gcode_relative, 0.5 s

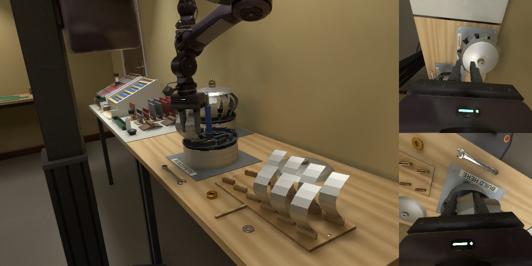R 287 -29 913, 2 -2 -100, -50 87 -2, 42. L 496 358 1132, 0 0 -100, 100 0 0, 22. Base. Camera -114 -897 1183, 42 86 -29, 88 -46 -8

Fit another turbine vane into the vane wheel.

T1 G91 G1 X0.2 Y-0.3 Z29.7 A0.0 B0.0 C0.0 S44.9
